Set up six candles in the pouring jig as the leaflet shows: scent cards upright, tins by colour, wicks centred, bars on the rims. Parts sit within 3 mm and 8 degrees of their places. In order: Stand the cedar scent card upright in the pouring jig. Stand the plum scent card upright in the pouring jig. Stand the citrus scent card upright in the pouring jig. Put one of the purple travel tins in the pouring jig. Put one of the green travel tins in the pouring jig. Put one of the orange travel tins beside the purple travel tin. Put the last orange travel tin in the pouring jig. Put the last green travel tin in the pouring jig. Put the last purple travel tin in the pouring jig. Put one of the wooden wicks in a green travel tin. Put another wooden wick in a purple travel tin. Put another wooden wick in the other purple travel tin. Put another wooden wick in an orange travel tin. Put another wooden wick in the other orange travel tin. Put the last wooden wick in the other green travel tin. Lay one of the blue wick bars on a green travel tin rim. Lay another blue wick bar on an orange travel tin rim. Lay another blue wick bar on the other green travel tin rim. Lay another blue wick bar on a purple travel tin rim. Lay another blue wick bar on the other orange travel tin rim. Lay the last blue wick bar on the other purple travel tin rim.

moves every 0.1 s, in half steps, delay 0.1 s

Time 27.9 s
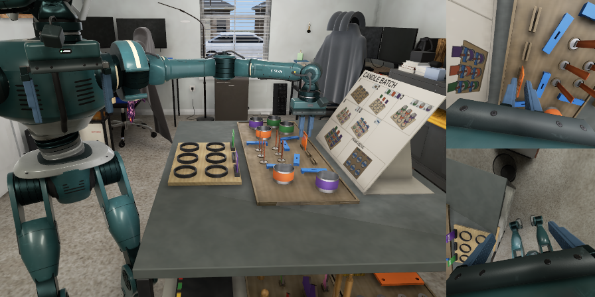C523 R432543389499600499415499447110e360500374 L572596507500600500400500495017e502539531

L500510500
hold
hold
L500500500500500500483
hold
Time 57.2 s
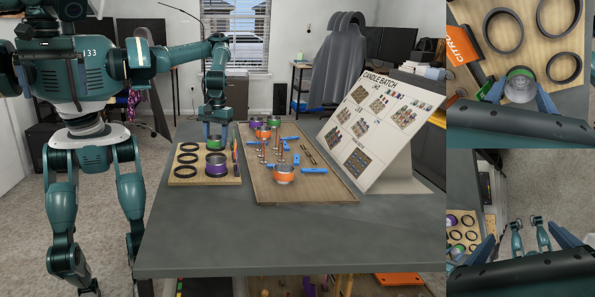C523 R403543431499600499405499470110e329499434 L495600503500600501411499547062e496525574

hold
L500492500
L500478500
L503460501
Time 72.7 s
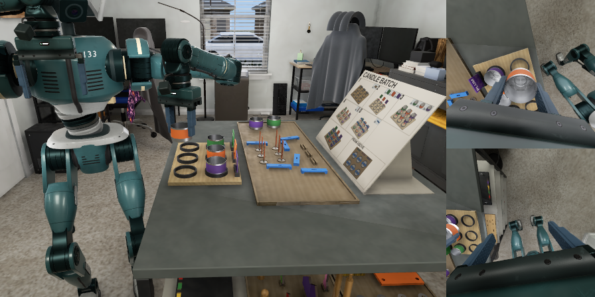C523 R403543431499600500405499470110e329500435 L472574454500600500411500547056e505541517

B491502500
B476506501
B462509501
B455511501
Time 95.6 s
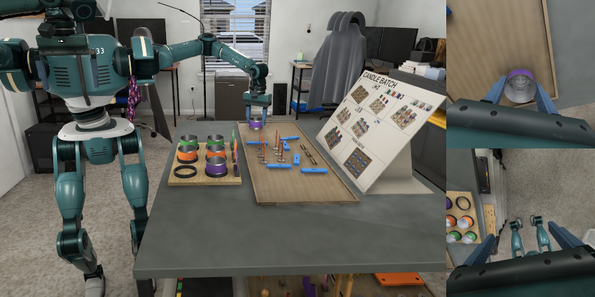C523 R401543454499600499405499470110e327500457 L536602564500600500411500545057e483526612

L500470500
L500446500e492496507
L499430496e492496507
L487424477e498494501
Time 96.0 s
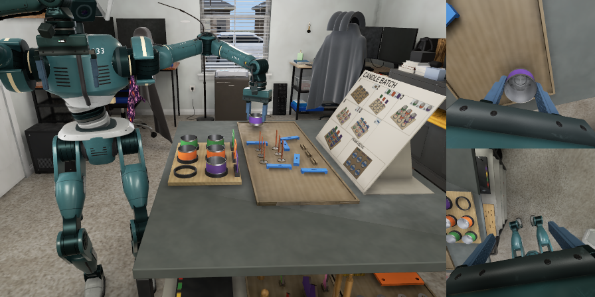C523 R401543454499600499405499470110e327500457 L536595564500600500411500545057e482526613

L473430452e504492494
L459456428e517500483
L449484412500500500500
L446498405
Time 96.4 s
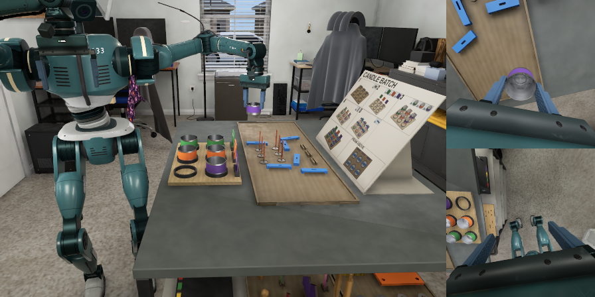C523 R401543454499600499405499470110e327500457 L531582555500600501411500546057e483525612

L446500405
L447498407
L444498406
L444500406
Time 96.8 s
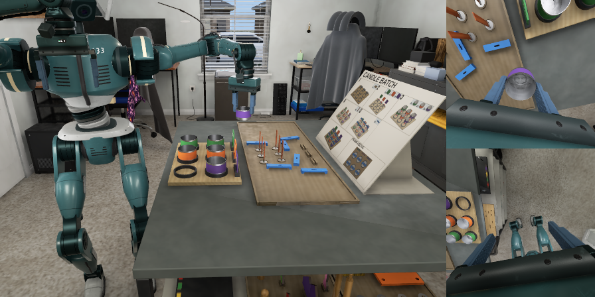C523 R401543454499600499405499470110e327500457 L519581534500600501411500545057e491527603

L444500406
L447500407
L446500405
L446500405
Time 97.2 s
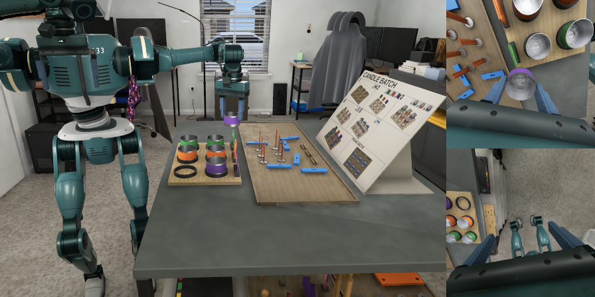C523 R401543454499600499405499470110e327500457 L507581514500600501411500545057e500533588

L446498405497502499500
L444498406
L444498406
L446500405e500524393
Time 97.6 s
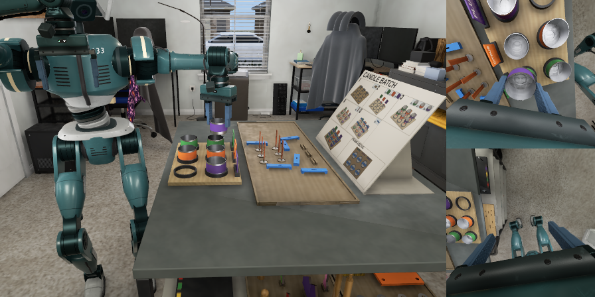C523 R401543454499600499405499470110e327500457 L496581494500600500411500546057e505541566

L446500405
L444498406
L445500408
L448508409
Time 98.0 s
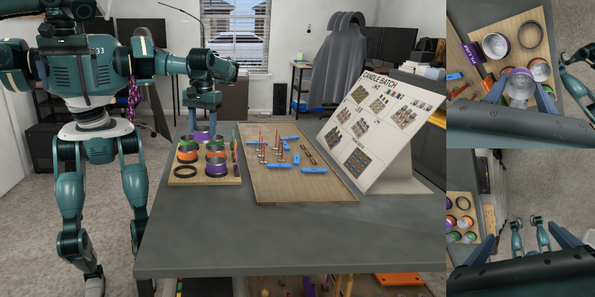C523 R401543454499600499405499470110e327500457 L484581474499600500411499546057e503546543

L450522414
L464546439
L481564467497500499500
L493562488
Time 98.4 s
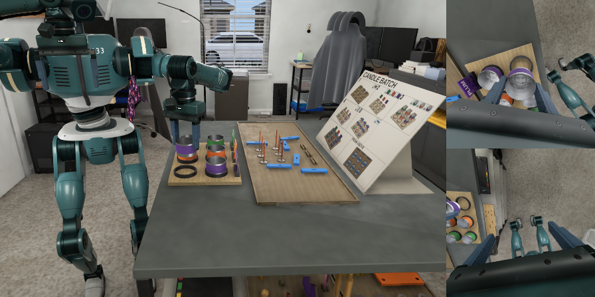C523 R401543454499600499405499470110e327500457 L474586456499600501411499546057e497549525

L499544498
L503522501
hold
hold
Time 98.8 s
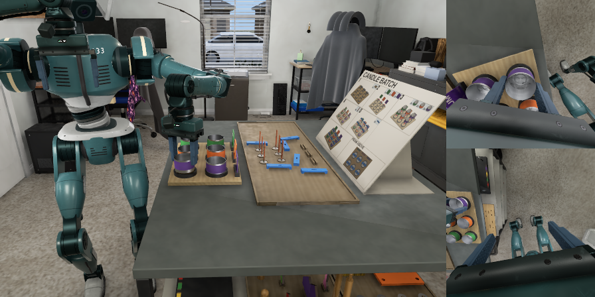C523 R401543454499600499405499470110e327500457 L473596455500600500411500546057e496553525

hold
hold
L500492500502500499500
L503486501
L500490500503500501500
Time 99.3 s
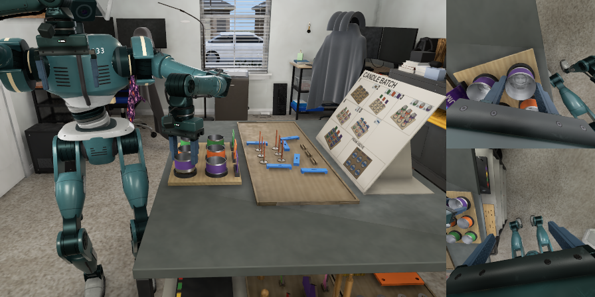C523 R401543454499600499405499470110e327500457 L473595455500600500411500546057e496553525

hold
L500500500
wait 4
L500502500
L500504500
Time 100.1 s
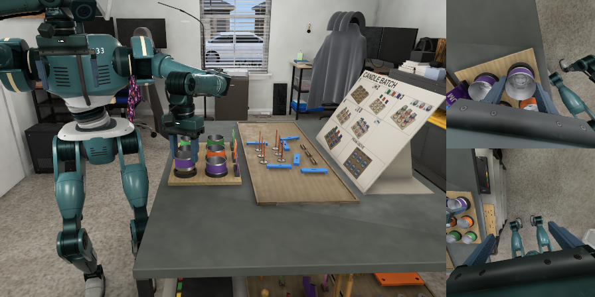C523 R401543454499600499405499470110e327500457 L474594455499600501411499546057e496552524

L500506500499500498500
L500508500
L500510500
L500510500
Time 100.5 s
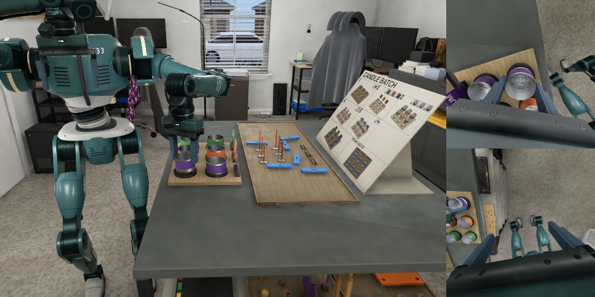C523 R401543454499600499405499470110e327500457 L474596455500600501411500546057e496553525

L500510500
L500510500
L500510500
L500510500
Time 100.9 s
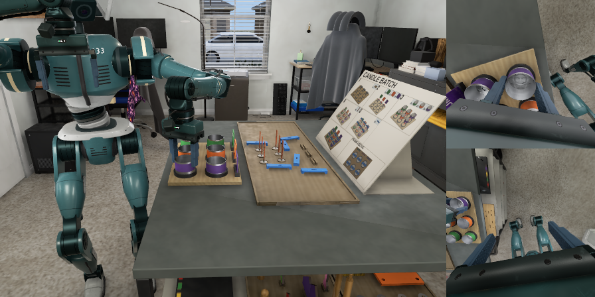C523 R401543454499600499405499470110e327500457 L473598455500600501411500546057e496554525

L500508500
hold
hold
L500504500500500500510
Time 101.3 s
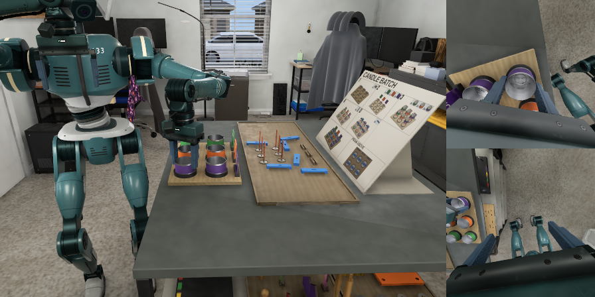C523 R401543454499600499405499470110e327500457 L473599455500600501411500546057e496554525

L500504500500500500508
hold
hold
L500496500
L500486500
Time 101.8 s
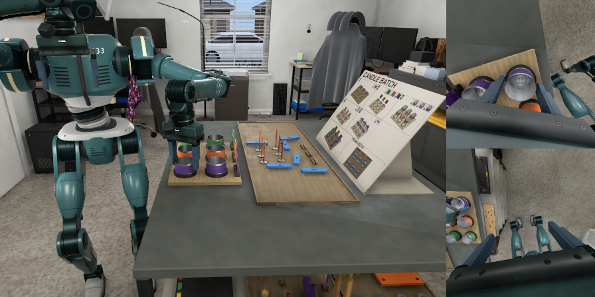C523 R401543454499600500405499470110e327500457 L473599455500600501411500546065e496554525

L501470502
L507448506
L520432512500498500460
L549442528500492500460
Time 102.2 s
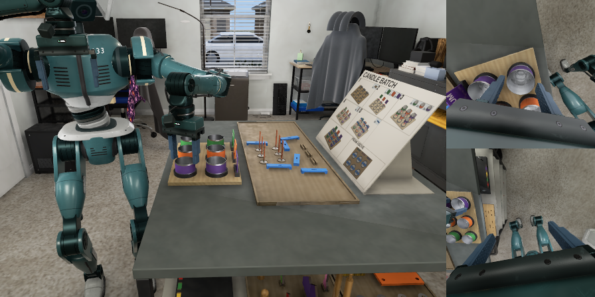C523 R401543454499600500405499470110e327500457 L474593456500600501411500546065e496552525

L575458544500484500460
L591474553500478500463
L594482554500474500500
L594488556501472502500
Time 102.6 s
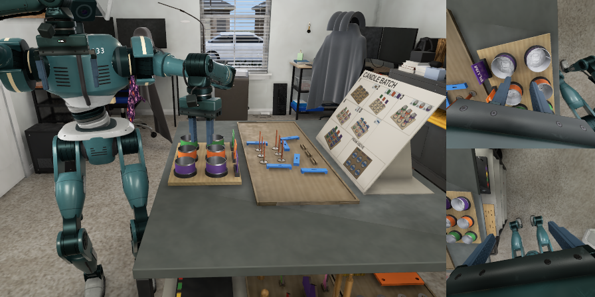C523 R401543454499600499405499470110e327500457 L488583464500600500407500537035e501547534

L595488558500472500500
L595488558500472500500
L594488556500474500500
L594488556500474500500
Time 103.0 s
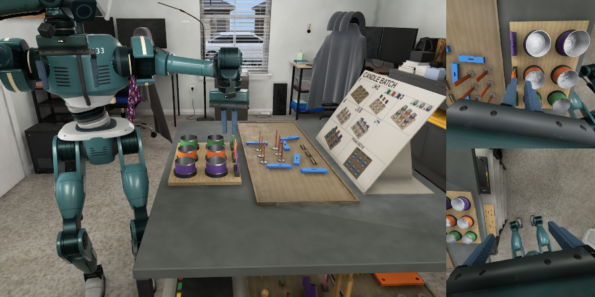C523 R401543454499600500405499470110e327500457 L508580476500600500401500517016e505545548

L594492556499474498500
L583508549499480498500
L567524541500490500500
L539534524
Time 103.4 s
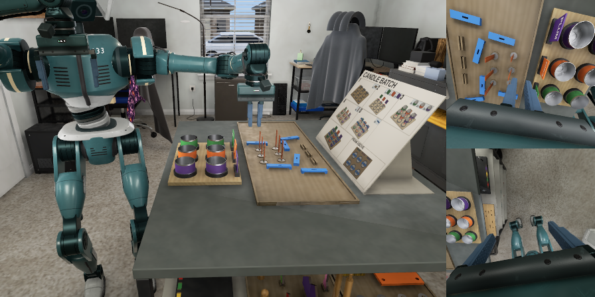C523 R401543454499600499405499470110e327500457 L528579488500600499400500499016e505543557

L516534509
L503522501
L500508500
hold
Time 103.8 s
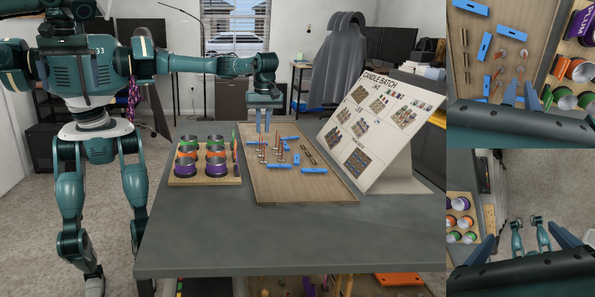C523 R401543454499600500405499470110e327500457 L533585491499600499400499498016e505543559

hold
hold
L502512499500498500500
L502524499501496502500
L501534497503496501500
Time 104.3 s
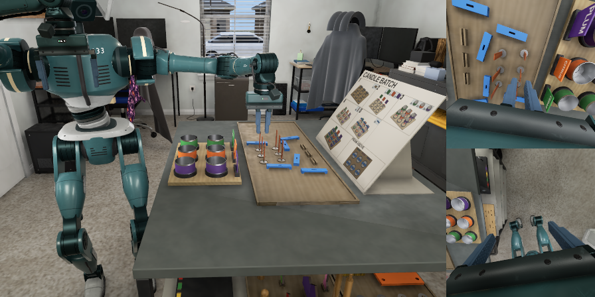C523 R401543454499600499405499470110e327500457 L533586491500600499400500497016e505544559

L499536498
L500532500
L500520500
L500510500
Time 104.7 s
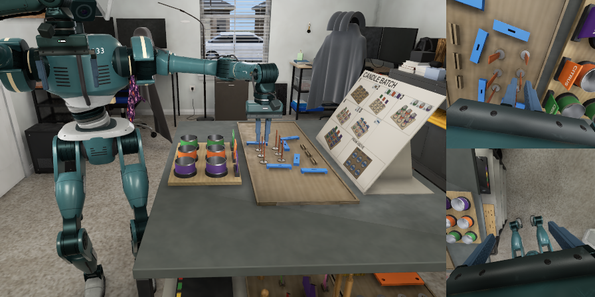C523 R401543454499600499405499470110e327500457 L533594490499600501400499495016e505545559

hold
hold
L500498500498500501484
hold
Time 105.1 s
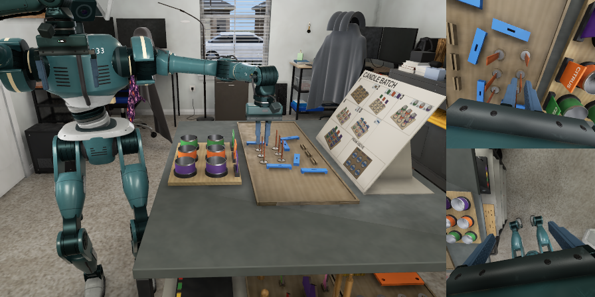C523 R401543454499600499405499470110e327500457 L533595490499600501400499495016e505545559

L500500500500500500500
hold
hold
hold
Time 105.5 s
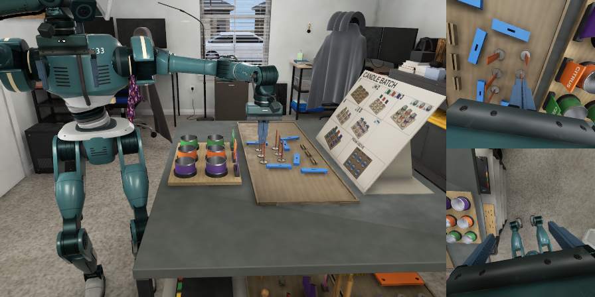C523 R401543454499600499405499470110e327500457 L533595490499600500400499495000e505545559

L500488500
L500470500
L500446500
L496430501
L481422505
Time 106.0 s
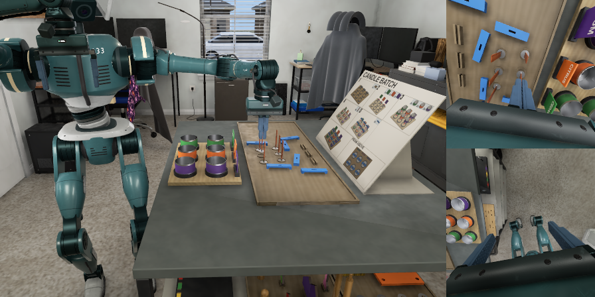C523 R401543454499600499405499470110e327500457 L533589490499600500400499496000e505544559

L460422513
L432446524
L409478531
L400498534500500500500
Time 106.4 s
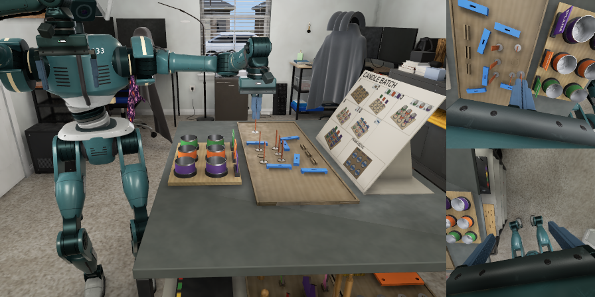C523 R401543454499600500405499470110e327500457 L525574493499600500400499496000e506541562

L398504535
L400514534
L409528531
L435550521
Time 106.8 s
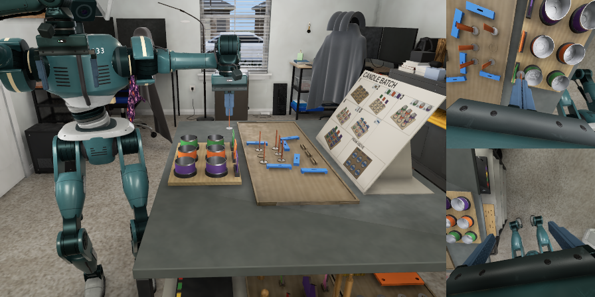C523 R401543454499600500405499470110e327500457 L504574500501600500400501496000e504539573

L466566511
L487562505
L496544501
L498520501
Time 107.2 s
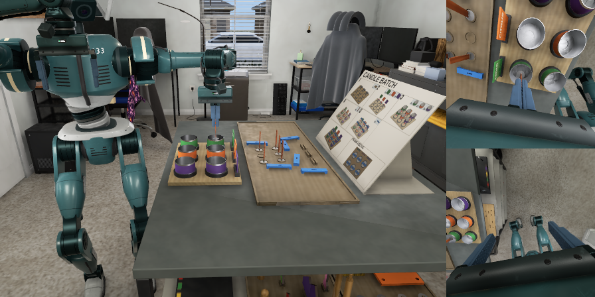C523 R401543454499600500405499470110e327500457 L495586503500600500400500496000e504538577

L500508500
hold
hold
hold
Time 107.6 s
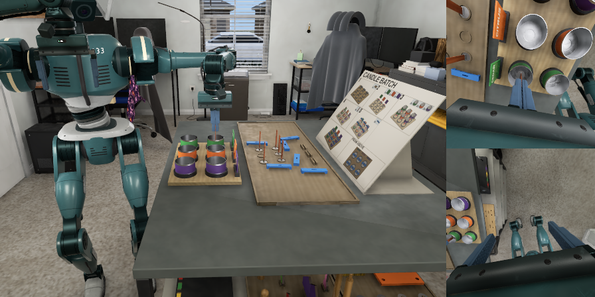C523 R401543454499600499405499470110e327500457 L494588503500600500400500496000e503538577

hold
L499502498
L501506497
L502510499500498500500
L500510500
L498510501
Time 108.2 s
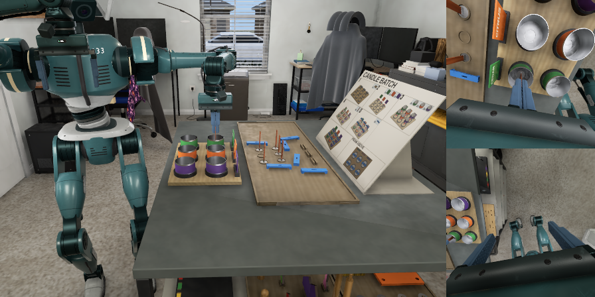C523 R401543454499600499405499470110e327500457 L495590503500600500400500495000e504538577

L500510500
L500510500
L500508500
hold
